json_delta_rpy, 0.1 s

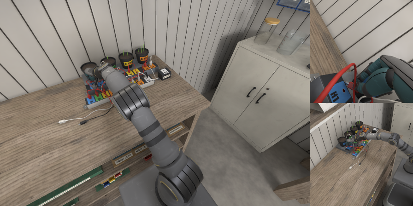R 725 118 69, 42 11 -90, 80 43 43, 0, tips 13 35 104, 15 42 105, 5 37 59. Base. Head -30 49. Camera 8 119 570, 57 -34 -75, -51 -86 0

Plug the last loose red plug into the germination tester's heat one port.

{"arm": {"position": {"x": -1.3, "y": 1.3, "z": 3.4}, "rotation": {"roll": -4.3, "pitch": 1.0, "yaw": -0.5}, "thumb": {"thumb_x": -0.5, "thumb_y": 2.1, "thumb_z": -0.1}, "index": {"index_x": -0.4, "index_y": -1.8, "index_z": -0.3}, "middle": {"middle_x": 0.0, "middle_y": 0.0, "middle_z": -1.3}}}
